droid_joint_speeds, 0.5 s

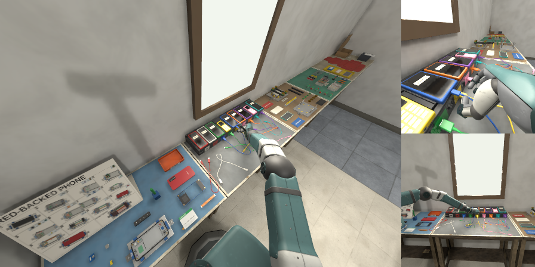R joints -43 77 52 -2 55, 644 585 70, -1 67 -75, 100 3 2, 12, tips 18 27 107, 17 66 108, 6 43 74. Torso joints 698. Base. Head 52 50. Camera -12 234 825, 40 51 -77, 79 -62 0

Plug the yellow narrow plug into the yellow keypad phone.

[0.06, -0.22, 0.18, 0.30, -0.42, 0.88, 0.000, 0.000, 0.000, 0.000, 0.000, 0.000, 0.000, 0.000, 0.000, 0.000, 0.000, 0.000, 0.000, 0.00, 0.00]
